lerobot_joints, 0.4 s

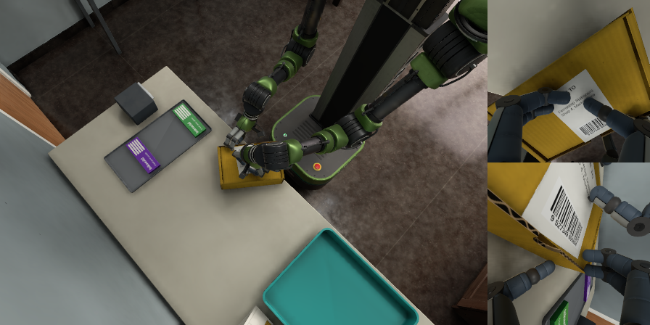R joints -14 1 112 -1 -93 2, 600 -98 852, 85 18 -49, 48 11 87, 37, tips 0 -27 128, 12 26 130, -12 28 130. L joints -15 24 93 33 -91 129, 602 14 873, 4 -2 -100, 28 -96 3, 28, tips 0 29 130, 12 -7 121, -12 -27 130. Torso joints 557. Base. Camera 865 248 1943, -23 -23 -94, -75 67 2
{"right_j1.pos": -14.3, "right_j2.pos": 0.8, "right_j3.pos": 112.5, "right_j4.pos": -1.4, "right_j5.pos": -92.8, "right_j6.pos": 2.0, "right_grip.pos": 29, "right_thumb_x.pos": 0.0, "right_thumb_y.pos": -26.8, "right_thumb_z.pos": 128.3, "right_index_x.pos": 11.5, "right_index_y.pos": 26.2, "right_index_z.pos": 130.2, "right_middle_x.pos": -11.5, "right_middle_y.pos": 27.6, "right_middle_z.pos": 130.1, "left_j1.pos": -15.4, "left_j2.pos": 24.0, "left_j3.pos": 93.3, "left_j4.pos": 33.5, "left_j5.pos": -90.7, "left_j6.pos": 129.3, "left_grip.pos": 22, "left_thumb_x.pos": 0.0, "left_thumb_y.pos": 28.5, "left_thumb_z.pos": 129.5, "left_index_x.pos": 11.5, "left_index_y.pos": -6.7, "left_index_z.pos": 121.2, "left_middle_x.pos": -11.5, "left_middle_y.pos": -26.8, "left_middle_z.pos": 130.0, "t1.pos": 557.2, "forward.pos": 0.0, "left.pos": 0.0, "turn_left.pos": 0.0}

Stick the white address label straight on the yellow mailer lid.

{"right_j1.pos": -6.5, "right_j2.pos": -1.6, "right_j3.pos": 125.4, "right_j4.pos": 2.2, "right_j5.pos": -99.9, "right_j6.pos": -4.5, "right_grip.pos": 32, "right_thumb_x.pos": 0.0, "right_thumb_y.pos": -29.1, "right_thumb_z.pos": 129.2, "right_index_x.pos": 11.5, "right_index_y.pos": 27.9, "right_index_z.pos": 130.3, "right_middle_x.pos": -11.5, "right_middle_y.pos": 28.0, "right_middle_z.pos": 130.4, "left_j1.pos": -18.2, "left_j2.pos": 21.3, "left_j3.pos": 102.9, "left_j4.pos": 29.7, "left_j5.pos": -93.1, "left_j6.pos": 138.9, "left_grip.pos": 32, "left_thumb_x.pos": 0.0, "left_thumb_y.pos": 28.9, "left_thumb_z.pos": 129.9, "left_index_x.pos": 11.5, "left_index_y.pos": -27.6, "left_index_z.pos": 130.8, "left_middle_x.pos": -11.5, "left_middle_y.pos": -28.5, "left_middle_z.pos": 130.7, "t1.pos": 557.4, "forward.pos": -0.1, "left.pos": 0.1, "turn_left.pos": 0.0}
